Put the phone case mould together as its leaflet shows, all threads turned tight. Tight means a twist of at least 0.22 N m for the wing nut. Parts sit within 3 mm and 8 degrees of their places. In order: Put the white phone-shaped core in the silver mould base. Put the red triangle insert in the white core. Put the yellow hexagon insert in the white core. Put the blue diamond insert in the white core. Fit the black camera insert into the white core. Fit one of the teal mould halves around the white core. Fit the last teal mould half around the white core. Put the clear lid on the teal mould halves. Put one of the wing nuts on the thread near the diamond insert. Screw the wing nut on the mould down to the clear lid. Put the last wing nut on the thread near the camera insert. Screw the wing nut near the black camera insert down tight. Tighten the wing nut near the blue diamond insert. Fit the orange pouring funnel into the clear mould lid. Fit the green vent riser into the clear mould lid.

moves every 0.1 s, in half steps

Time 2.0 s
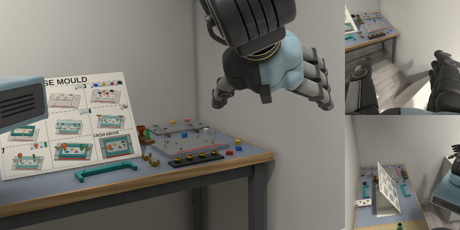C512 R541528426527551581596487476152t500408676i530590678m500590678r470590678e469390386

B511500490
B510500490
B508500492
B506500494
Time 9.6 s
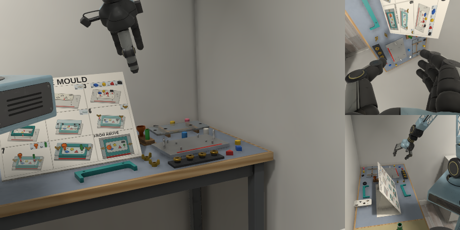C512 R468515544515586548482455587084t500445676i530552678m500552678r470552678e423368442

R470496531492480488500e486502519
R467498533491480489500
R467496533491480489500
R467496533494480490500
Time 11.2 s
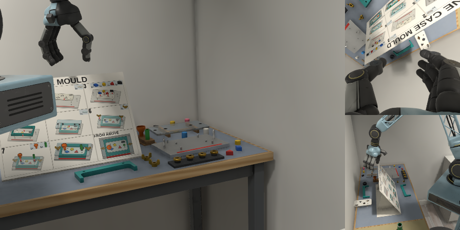C512 R410516587503599516401501514084t500445676i530552678m500552678r470552678e424381482

R411544555484448501500
R419554547486452500500
R427558538487458499500
R435558532490464499500
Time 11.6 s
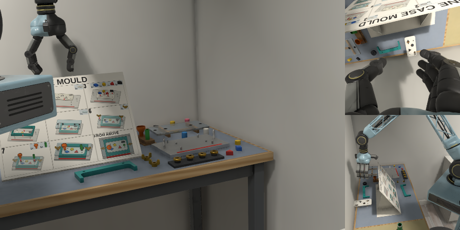C512 R393526596500600505402501479084t500445676i530552678m500552678r470552678e425394501

R448554526493472500500
R459544521496476500500
R471528514497484499500
R482518509498490501500
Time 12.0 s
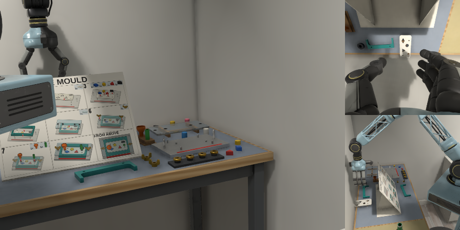C512 R385535601500600501407500464084t500445676i530552678m500552678r470552678e423403511

R491508504
R498502501500498500500
hold
hold
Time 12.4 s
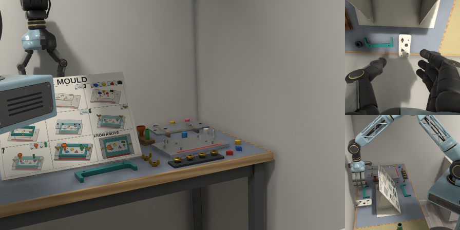C512 R383537601500600500408500461084t500445676i530552678m500552678r470552678e423404513

hold
R500510500
R499524498
R497548499
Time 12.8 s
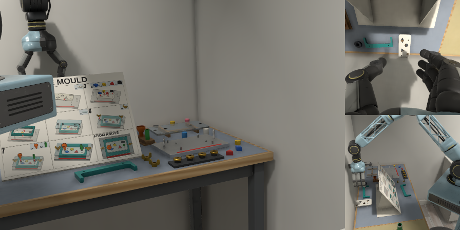C512 R383539601500600500408500461084t500445676i530552678m500552678r470552678e423405514

R496568500
R493588500500498500500
R491600501
R490604499
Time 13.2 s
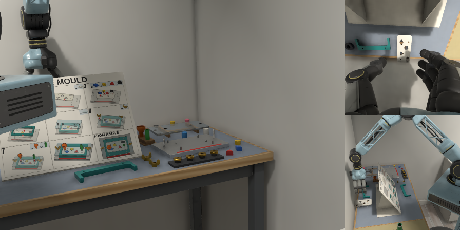C512 R382555601500600499408500460084t500445676i530552678m500552678r470552678e421413521

R493602500
R493592500501498502500
R493580500
R497558499
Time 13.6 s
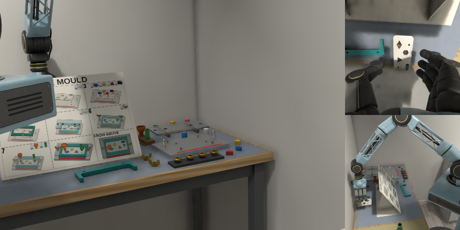C512 R380572602500600499409499459084t500445676i530552678m500552678r470552678e420424529

R497536499502500499500
R498514501
hold
hold
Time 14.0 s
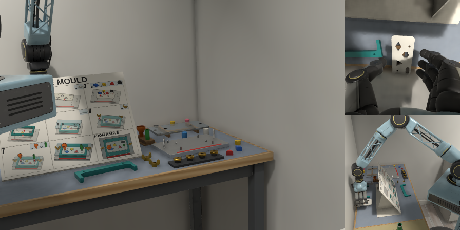C512 R379579602500600500409500459084t500445676i530552678m500552678r470552678e418427531

hold
hold
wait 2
R498506501
R498516504
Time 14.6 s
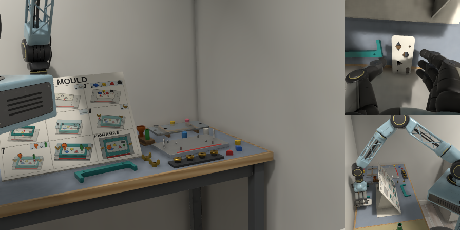C512 R379580602500600500409500459084t500445676i530552678m500552678r470552678e418427531

R495532508
R495542508
R496544505
R498538501
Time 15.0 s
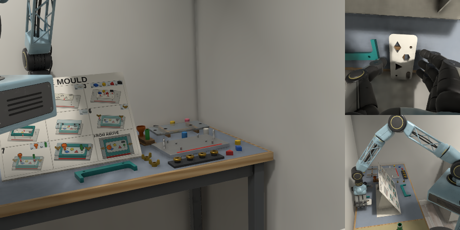C512 R379588603500600500409500459084t500445676i530552678m500552678r470552678e417433534

R498524501
R500516500
hold
hold
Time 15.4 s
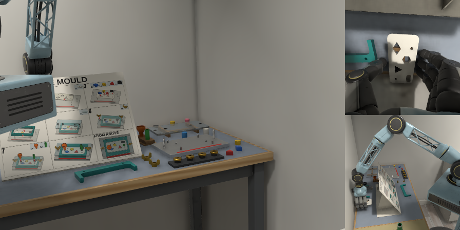C512 R379591603500600500409500459084t500445676i530552678m500552678r470552678e416435536

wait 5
Rt500503500i500496500m500496500r500496500
Rt500507500i500493500m500493500r500493500
Rt500510500i500490500m500490500r500490500
Rt500501500i500499500m500499500r500499500
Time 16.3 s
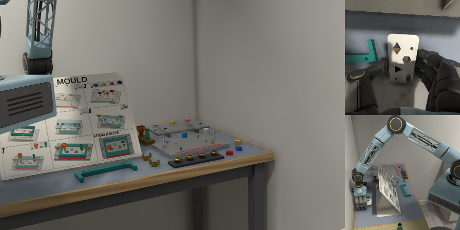C512 R379591603500600500409500459073t500450676i530546678m500546678r470546678e416435536

Rt500505499i500497500m500497500r500497500
Rt500501500
Rt500505500i500495500m500495500r500495500
Rt500501500i500495500m500495500r500495500
Rt500507499i500497500m500497500r500497500
Rt500514498i500495499m500495499r500495499
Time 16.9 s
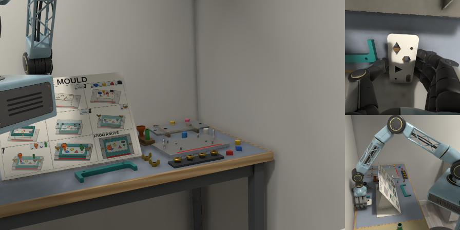C512 R379591603500600500409500459066t500454676i530543678m500543678r470543678e416435536

Rt500520497i500493499m500493499r500493499
Ri500492499m500492499r500492499
Rt500519496i500490498m500490498r500490498
hold
R500498500
R500494500i500490499r500490499
R500486500
R500478500
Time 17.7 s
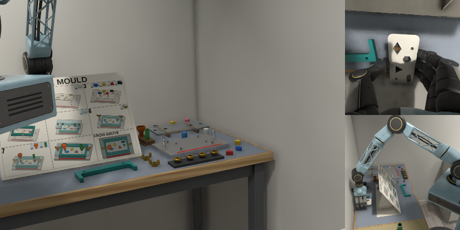C512 R379590603500600500409500459064t500455676i530543678m500543678r470543678e417434535

R504470500
R514464500
R533466503
R553470509
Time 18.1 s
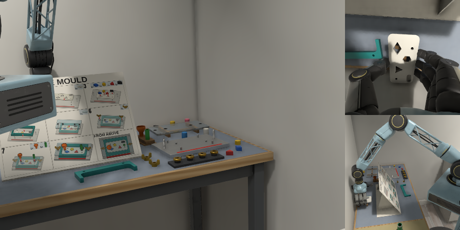C512 R381583604500600500409500459064t500455676i530543678m500543678r470543678e419430533

R573482517498502501500
R587488528
R595496537500504500500
R597498540
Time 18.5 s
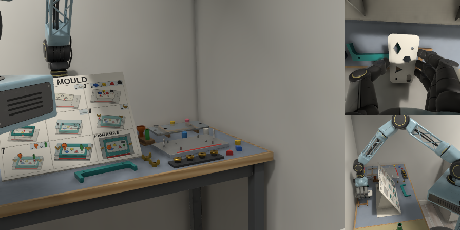C512 R398581609500600500408500461064t500455676i530543678m500543678r470543678e429431531

R595500541500504500500
R595498541
R597500540500504500500
R597498540502506499500
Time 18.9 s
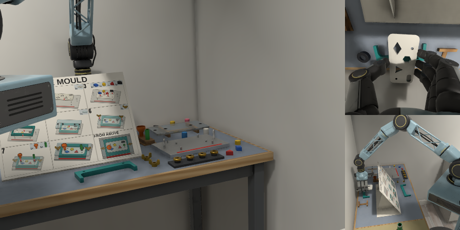C512 R417581617499600499407499463064t500455676i530543678m500543678r470543678e440437531

R597496540502512499500
R596494538502516499500
R598490537502522499500
R596488536500528500500
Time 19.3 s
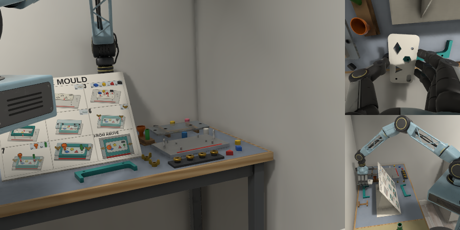C512 R437580625500600500404500473064t500455676i530543678m500543678r470543678e447443531

R598486534500532500500
R597488528502536499500
R597488518502538499500
R598486504501542497500
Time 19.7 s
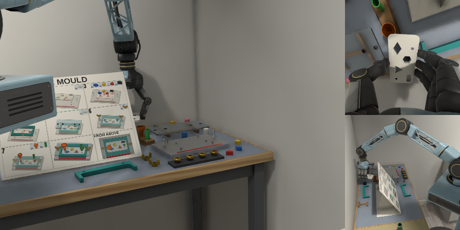C512 R456577631499600500400499497064t500455676i530543678m500543678r470543678e453449531

R598490489500548500500
R595490474500552500500
R592492458502556499500
R584494446501556497500
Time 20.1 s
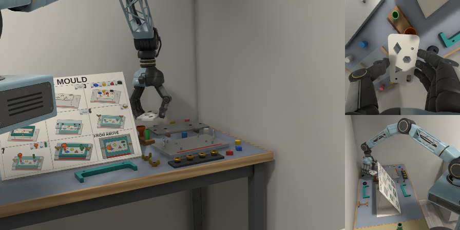C512 R474576628499600500404499527064t500455676i530543678m500543678r470543678e459448528

R577500434499554498500
R569502427500552500500
R564506418500552500500
R559506414500550500500
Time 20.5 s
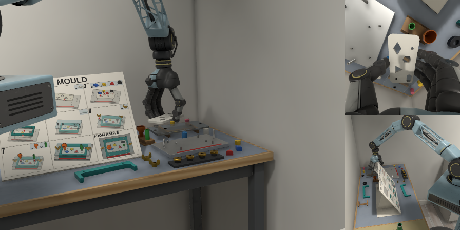C512 R490576613500600501424500565064t500455676i530543678m500543678r470543678e465440521

R555510412500546500500
R553514412500540500500
R547518410499532498500
R542524414497524499500
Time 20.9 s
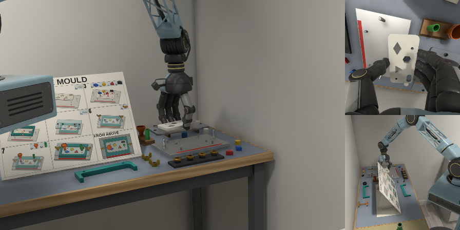C512 R501579595500600501446499584064t500455676i530543678m500543678r470543678e469432514

R535526425498518501500
R530524440500512500500
R519520459500508500500
R508514478
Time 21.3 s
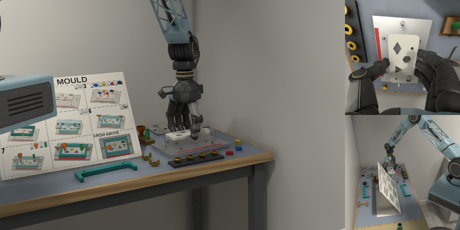C512 R507584582500600501455500589064t500455676i530543678m500543678r470543678e473431510

R503510493
hold
hold
hold
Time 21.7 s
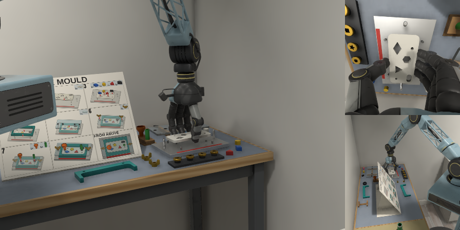C512 R508585581500600500455500589064t500455676i530543678m500543678r470543678e474431510

R499498498500502500500
hold
hold
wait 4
R502502503
